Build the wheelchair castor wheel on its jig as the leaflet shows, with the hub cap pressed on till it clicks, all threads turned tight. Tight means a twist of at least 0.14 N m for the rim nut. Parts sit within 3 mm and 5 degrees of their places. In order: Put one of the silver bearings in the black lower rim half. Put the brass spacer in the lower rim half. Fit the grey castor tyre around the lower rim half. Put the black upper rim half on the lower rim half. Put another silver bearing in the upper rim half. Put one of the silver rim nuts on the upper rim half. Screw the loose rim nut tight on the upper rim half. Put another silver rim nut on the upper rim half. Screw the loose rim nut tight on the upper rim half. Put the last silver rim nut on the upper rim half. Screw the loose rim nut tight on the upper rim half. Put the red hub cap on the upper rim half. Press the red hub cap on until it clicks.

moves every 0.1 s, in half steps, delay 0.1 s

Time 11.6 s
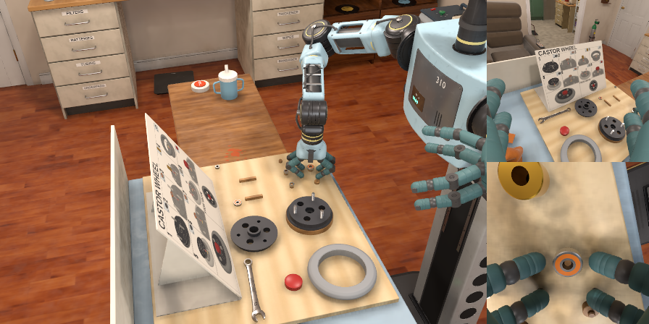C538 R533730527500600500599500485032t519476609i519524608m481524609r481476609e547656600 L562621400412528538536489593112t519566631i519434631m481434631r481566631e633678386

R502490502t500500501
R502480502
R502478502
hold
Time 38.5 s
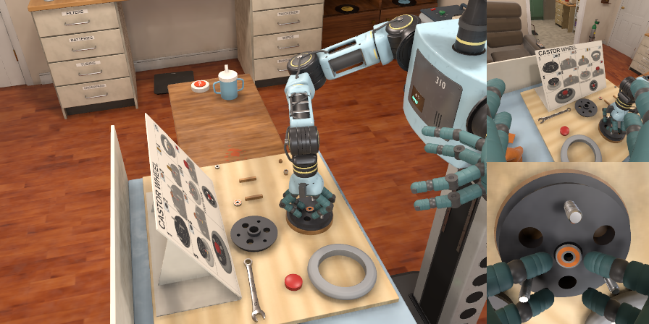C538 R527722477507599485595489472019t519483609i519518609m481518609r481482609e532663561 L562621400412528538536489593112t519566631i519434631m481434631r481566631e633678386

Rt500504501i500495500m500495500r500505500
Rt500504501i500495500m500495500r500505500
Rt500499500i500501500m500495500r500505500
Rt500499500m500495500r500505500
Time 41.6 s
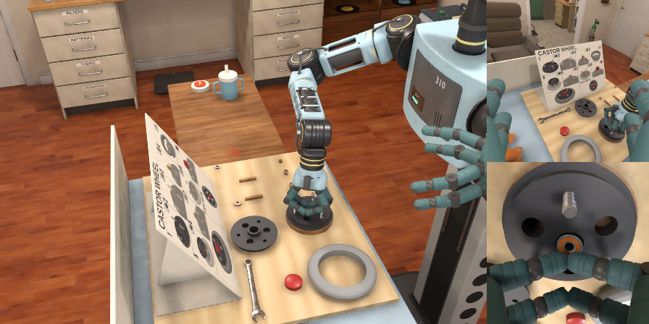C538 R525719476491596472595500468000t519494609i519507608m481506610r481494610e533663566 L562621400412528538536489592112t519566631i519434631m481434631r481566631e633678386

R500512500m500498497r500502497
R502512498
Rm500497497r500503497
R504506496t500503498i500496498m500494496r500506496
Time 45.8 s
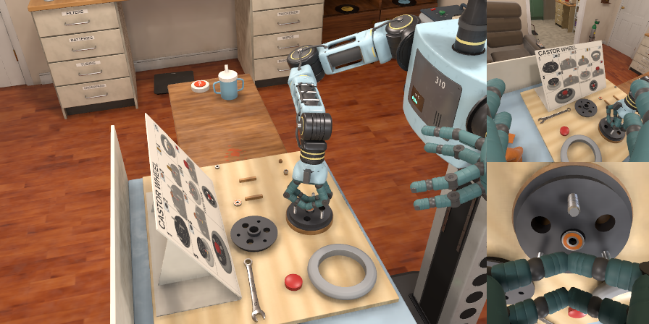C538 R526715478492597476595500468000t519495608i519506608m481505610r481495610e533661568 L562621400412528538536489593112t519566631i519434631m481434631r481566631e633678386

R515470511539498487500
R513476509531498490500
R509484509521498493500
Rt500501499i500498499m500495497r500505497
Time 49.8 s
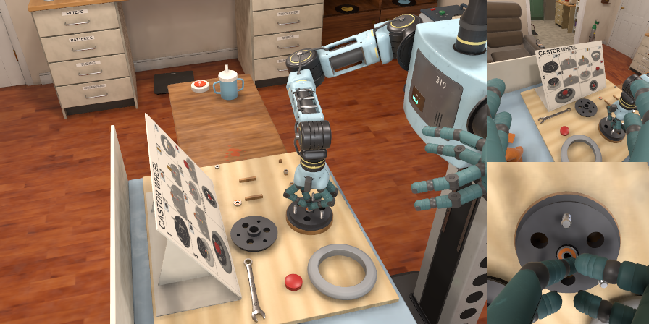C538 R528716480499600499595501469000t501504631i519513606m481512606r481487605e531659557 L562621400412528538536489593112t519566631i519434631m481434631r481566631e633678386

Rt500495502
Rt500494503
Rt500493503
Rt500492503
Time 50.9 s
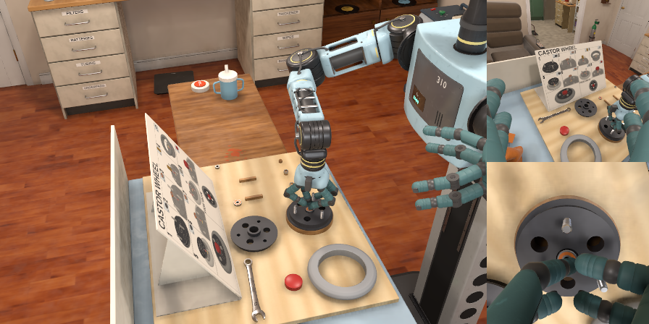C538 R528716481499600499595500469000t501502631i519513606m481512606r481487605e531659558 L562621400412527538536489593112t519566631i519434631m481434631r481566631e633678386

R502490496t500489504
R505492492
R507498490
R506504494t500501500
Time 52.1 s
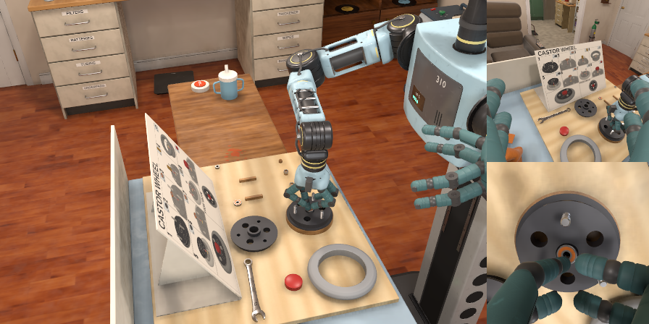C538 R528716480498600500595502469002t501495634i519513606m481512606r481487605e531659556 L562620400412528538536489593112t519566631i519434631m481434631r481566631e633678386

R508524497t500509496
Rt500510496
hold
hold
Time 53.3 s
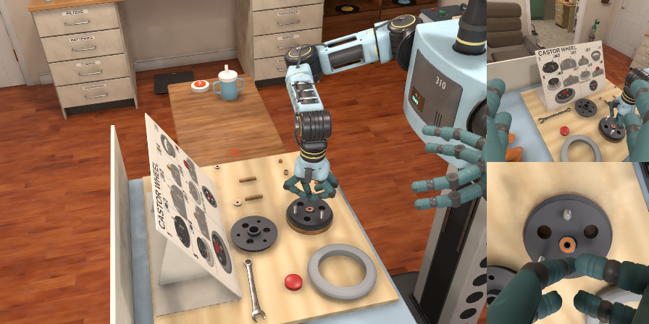C538 R528709480500600500595500469000t501502632i519513606m481512606r481487605e530655557 L562620400412528538536489593112t519566631i519434631m481434631r481566631e633678386

hold
hold
Rt501496501i500501503m500502503r500498503
Rt505481505i500511515m500512515r500488515
Rt510459506i500531525m500532525r500469525
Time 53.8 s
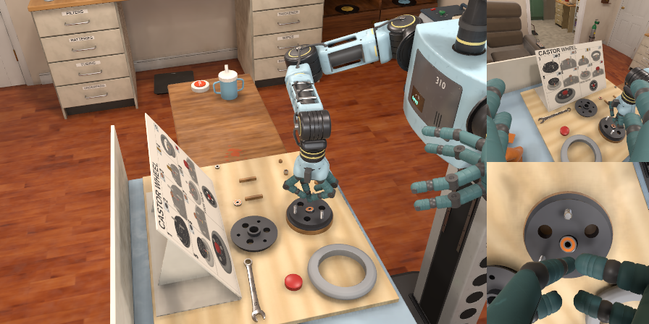C538 R528709480500600500595500469000t502500633i519513606m481513606r481487606e530655557 L562621400412528538536489593112t519566631i519434631m481434631r481566631e633678386

Rt514445499i500543522m500543522r500457522
Rt511455494i500538511m500538511r500463511
Rr500477503
Rt503488496i500511500m500511500
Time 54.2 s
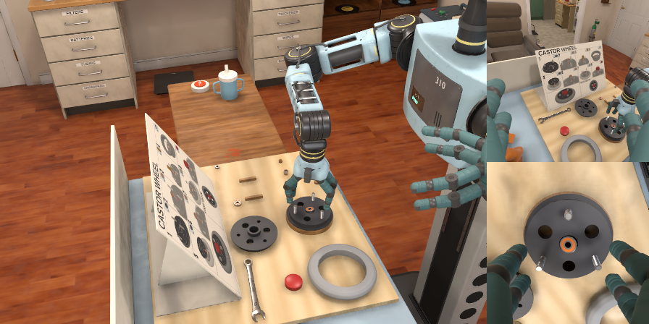C538 R528709480500600500595500469090t515446635i519552632m481552632r481448632e530655557 L562621400412528538536489593112t519566631i519434631m481434631r481566631e633678386

Rt502495498i500508499m500508499r500492499
Ri500505499m500505499
R502500502500502500500t501511499i500490499m500490499r500510499
R502500502500506500500t500512500m500489500r500511500
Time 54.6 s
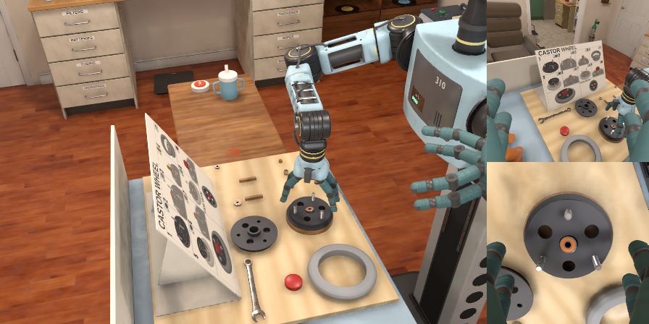C538 R528709480500600500595500469112t518434631i519565631m481565631r481435631e530655557 L562621400412528538536489593112t519566631i519434631m481434631r481566631e633678386

R502500504500514500500t500511500i500489500m500489500r500511500
R500500504500524500500t500511500i500489500m500490500r500510500
R500500506500534500500t500511498i500489498m500490500r500510499
R500500506500544500500t500511493i500489494m500490496r500510495
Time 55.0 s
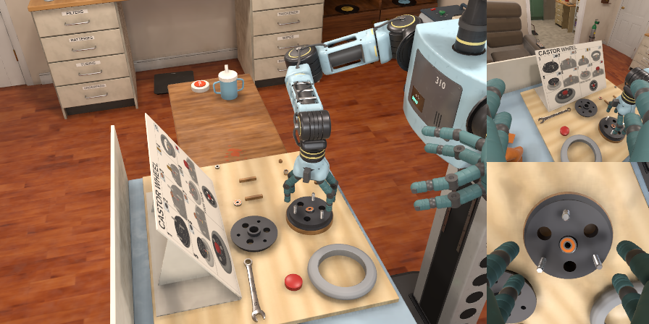C538 R528709480500600500593500462087t519449631i519552631m481552632r481448632e530655557 L562621400412528538536489593112t519566631i519434631m481434631r481566631e633678386

R500500506500554500500t500514485i500487487m500490490r500511488
R497500508500564500500t500515483i500484483m500485484r500517482
R497500508500572500500t500512487i500487486m500485484r500514485
R497500508500578500500t500509491i500491489m500488487r500511488
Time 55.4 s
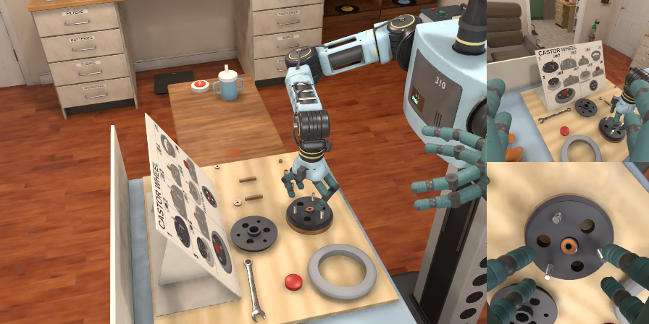C538 R527709481500600500573500432046t519470615i519532618m481535621r481467619e530657558 L562621400412528538536489593112t519566631i519434631m481434631r481566631e633678386

R497502508500584500500t500507496i500492493m500492491r500508493
R497502510500588500500t500502498i500498497m500493495r500506496
R499504510500590500500t500502499i500497498m500498497r500503498
R499504510500592500500i500500499m500500499r500500499e504510506
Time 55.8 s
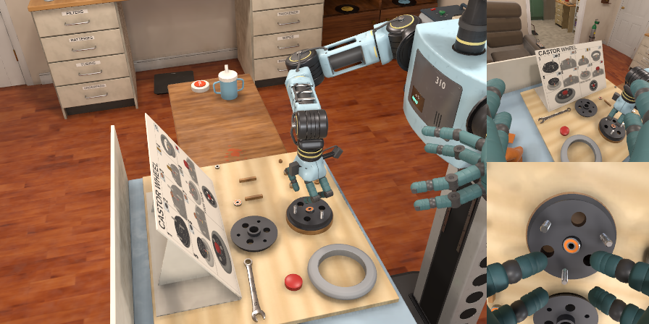C538 R526709482500600500531500405032t519477609i519525610m481524610r481476610e531660558 L562621400412528538536489593112t519566631i519434631m481434631r481566631e633678386

R497504510500590502500t500503499i500496498m500498499r500502498
R497504510500588502500t500500501i500499500m500499500r500501500
R497504508500584500500t500502500i500497499m500496499r500504499
R497506508498580500500t500499501i500500501m500499501r500500501
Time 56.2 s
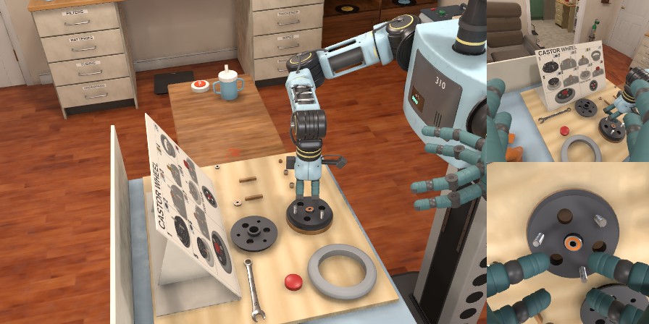C538 R526710483500600501484500401028t519479609i519523608m481523609r481478608e532661559 L562621400412528538536489593112t519566631i519434631m481434631r481566631e633678386

R497506508498574500500
R499506508500566500500t500499500i500500501
R500504506500556500500
R500504506500546500500
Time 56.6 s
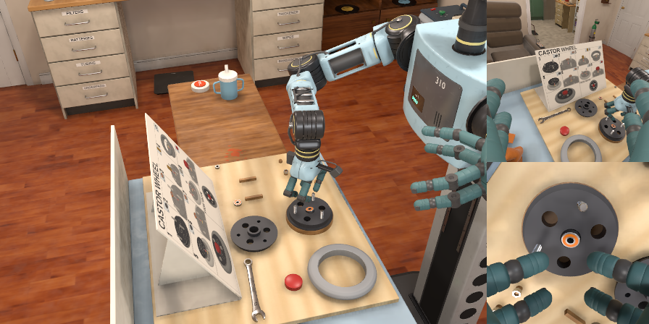C538 R525711484500600500442500418028t519478609i519522609m481522610r481478609e533664560 L562621400412528538536489593112t519566631i519434631m481434631r481566631e633678386

R500502504500536500500
R502502504500524500500
R502500504500514500500
hold
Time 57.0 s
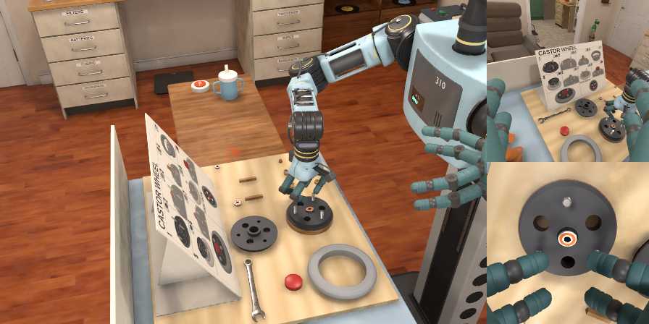C538 R525712485500600500424500434028t519478609i519522609m481522610r481478609e534666560 L562621400412528538536489593112t519566631i519434631m481434631r481566631e633678386

hold
hold
R502522502500500502500
R502544502
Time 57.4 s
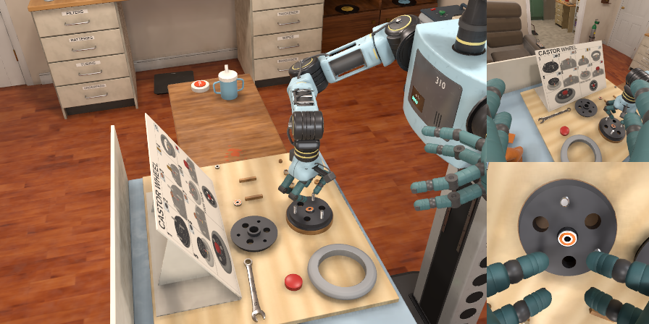C538 R525712485500600500423500437028t519478609i519522609m481522610r481478609e534667560 L562621400412528538536489593112t519566631i519434631m481434631r481566631e633678386

R502550504
R502542504
R502530502
R502524502
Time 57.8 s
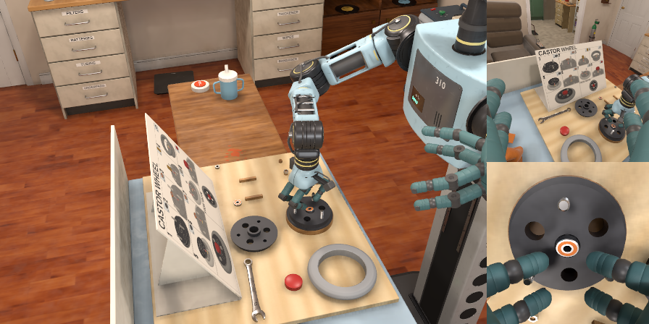C538 R525719485500600500423500437028t519478609i519522609m481522610r481478609e535669561 L562621400412528538536489593112t519566631i519434631m481434631r481566631e633678386

hold
hold
hold
hold
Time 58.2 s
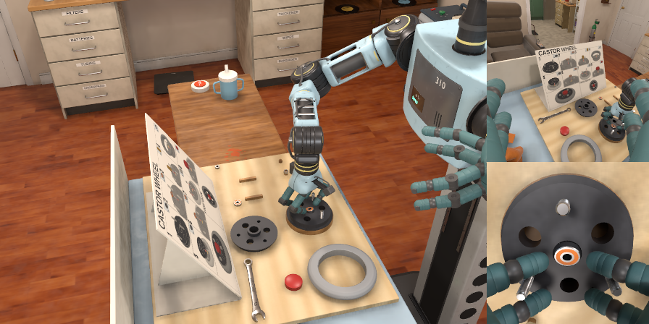C538 R525722485500600500423500437028t519478609i519522609m481522610r481478609e536670561 L562621400412528538536489593112t519566631i519434631m481434631r481566631e633678386

R502500502t500505500i500495500m500494500r500505500
hold
Rt500505500i500495500m500494500r500505500
Rt500505500i500495500m500494500r500505500
Rt500505500i500495500m500494500r500505500
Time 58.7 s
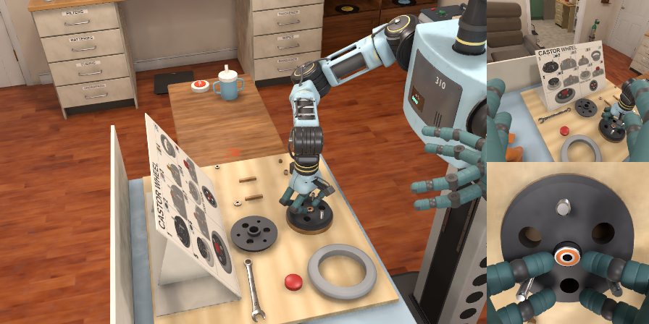C538 R525723485500600500423500437019t519483609i519518609m481517610r481482609e536670561 L562621400412528538536489593112t519566631i519434631m481434631r481566631e633678386

Rt500505500i500495500m500494500r500505500
Rt500499500i500500499m500494500r500505500
R500502502i500501500m500494500r500505500
R500502502500502500500m500494500r500505500
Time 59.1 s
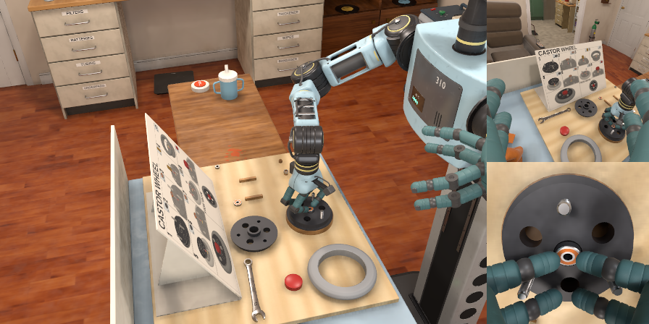C538 R525722485500600500423500437011t519486610i519514609m481510610r481488609e536670561 L562621400412528538536489593112t519566631i519434631m481434631r481566631e633678386

Rm500496499r500505500
Rr500505500
Rt500502499i500496498m500497497r500503498
Rt500503498i500495497m500495496r500503496
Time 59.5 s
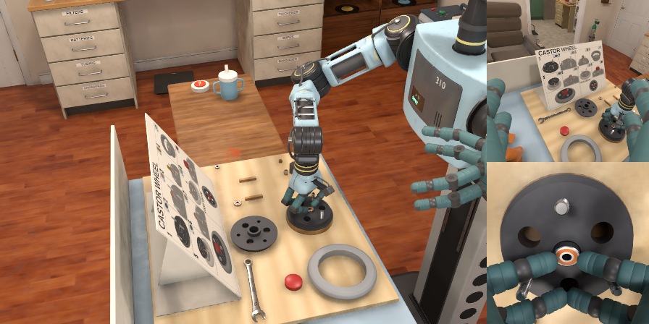C538 R525722485500600500422500437012t519486609i519514608m481506610r481493609e536670561 L562621400412528538536489593112t519566631i519434631m481434631r481566631e633678386

R502500502
Rt500503499i500496498r500503497
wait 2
Rt500503498i500495497m500495496r500504497
R502498502t500504498i500494497m500494496r500505497
Rt500505497i500493496m500493495r500506496
Rt500504497i500494496m500494496
R502496502t500503499i500496498m500497498r500503498
hold
R502494502
Rt500503498i500495497m500496497r500504498
R502494502m500495497
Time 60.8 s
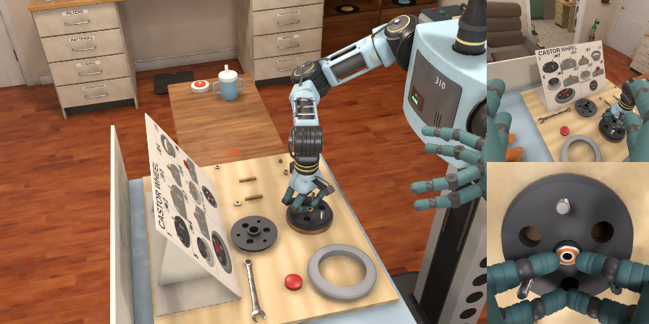C538 R525722485500600500422500437011t519486609i519514609m481504609r481492608e536670561 L562621400412528538536489593112t519566631i519434631m481434631r481566631e633678386

R502492502t500504497i500493496m500494496r500506497
R502490502t500505496i500493495r500507495
Ri500492495m500493495
R500494502t500506495i500491493m500492493r500508494
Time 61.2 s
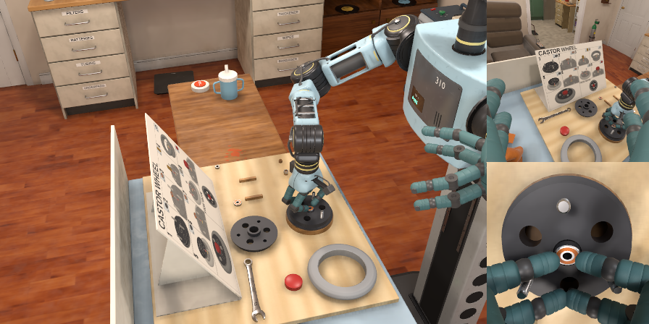C538 R525721485500600500422500437011t519486609i519514609m481504609r481493609e536670561 L562621400412528538536489593112t519566631i519434631m481434631r481566631e633678386

Ri500490492m500491493r500509493
R502494502
Rr500509494e496492502
R502496502
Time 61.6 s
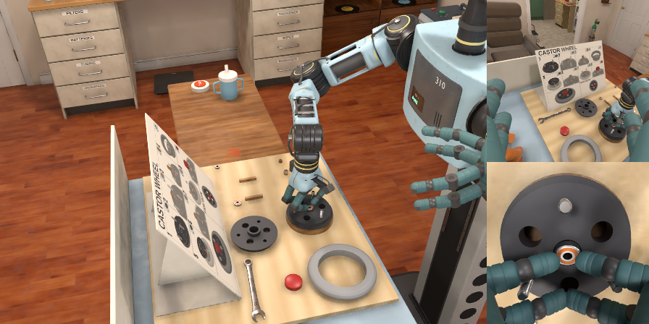C538 R525721485500600500422500437011t519486609i519514609m481504608r481493608e536670561 L562621400412528538536489593112t519566631i519434631m481434631r481566631e633678386

hold
hold
R502500502498494500500t500509494i500486489m500488490r500512490
R500502500498488500500t500510493i500484487m500487488r500513489
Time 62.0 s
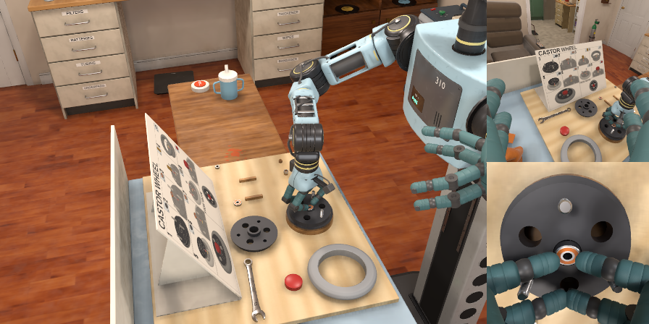C538 R525721485500600500422500437011t519486609i519514609m481504609r481493608e535669561 L562621400412528538536489593112t519566631i519434631m481434631r481566631e633678386

R498502500500476500500m500486488
R498502498500468500500r500514489
R500502498500474500500
R502500500500488500500
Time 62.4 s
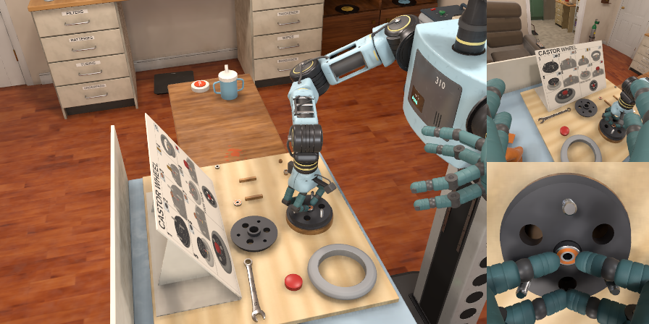C538 R524721485500600500430500429011t519486609i519513609m481503608r481493608e535668561 L562621400412528538536489593112t519566631i519434631m481434631r481566631e633678386

R502498504500510500500
R504498506498526500500
R506498506498538500500
R508498507500540500500
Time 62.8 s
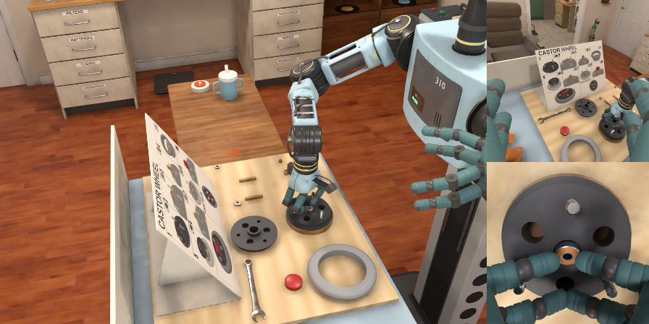C538 R525722485500600500427500431011t519486609i519513609m481503608r481494608e535669561 L562621400412528538536489593112t519566631i519434631m481434631r481566631e633678386

R506498506500530500500
R504498504500512500500
R500498502500490500500
R498498500500472500500
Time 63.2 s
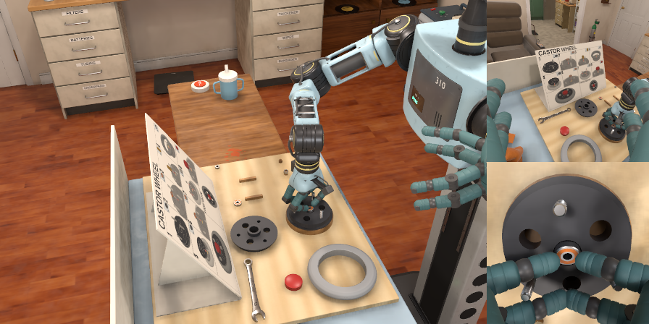C538 R525722485500600500418500443011t519486609i519513609m481503608r481494608e536670561 L562621400412528538536489593112t519566631i519434631m481434631r481566631e633678386

R496498498500462500500
R496498498500460500500
R498496498500472500500
R500496500498488500500
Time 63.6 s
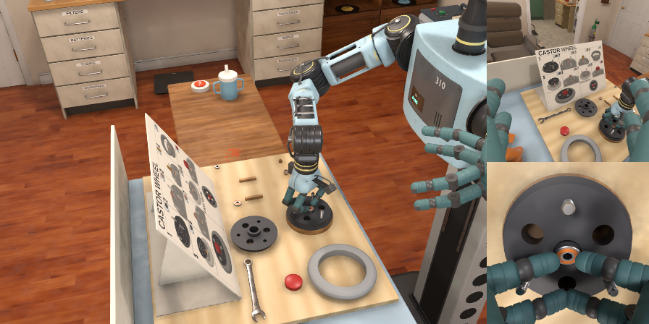C538 R525722485500600500430500429011t519486609i519513609m481503608r481494608e535669561 L562621400412528538536489593112t519566631i519434631m481434631r481566631e633678386

R502498502498510500500
R504498506498524500500
R504498506500524500500
hold
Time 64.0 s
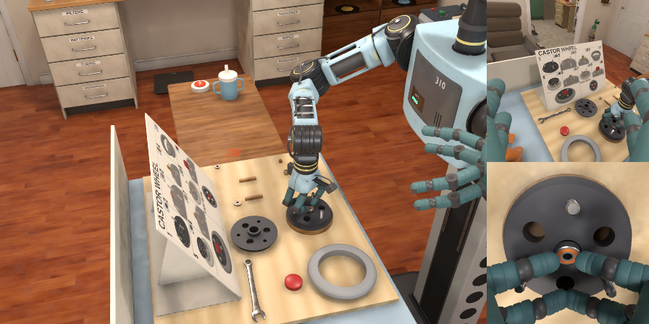C538 R525721485500600500430500429011t519486609i519513609m481503608r481494608e535669561 L562621400412528538536489593112t519566631i519434631m481434631r481566631e633678386

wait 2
Ri500484486
hold
R502498502502500502500t500509494i500485487m500488489r500512490
R502498500504500504500t500508495i500486489m500489491r500511491
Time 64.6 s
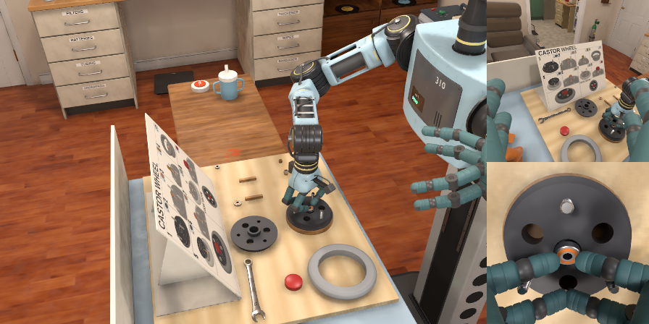C538 R525721485500600500425500433011t519486609i519513609m481503608r481494608e535669561 L562621400412528538536489593112t519566631i519434631m481434631r481566631e633678386

R500496500505500508500i500487489m500490491r500510492
R500496500507500511500t500507496i500487490m500490492
R502496500511500513500i500488490r500509493
R502496502513500513500m500491492
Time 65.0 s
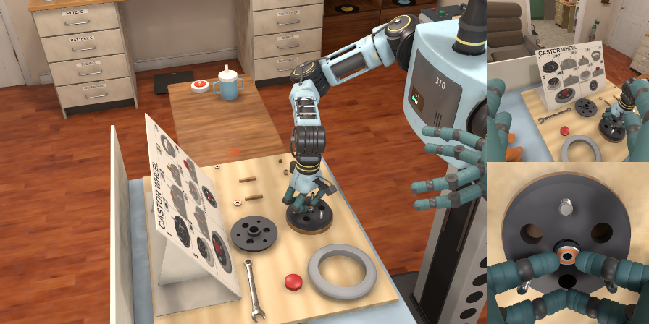C538 R525721485495600504425499433011t519486609i519513609m481504609r481493608e535669559 L562621400412528538536489593112t519566631i519434631m481434631r481566631e633678386

R502496502513500513500t500507496i500489491m500491493
R502496502513500513500
R502498502509500511500
Ri500490492
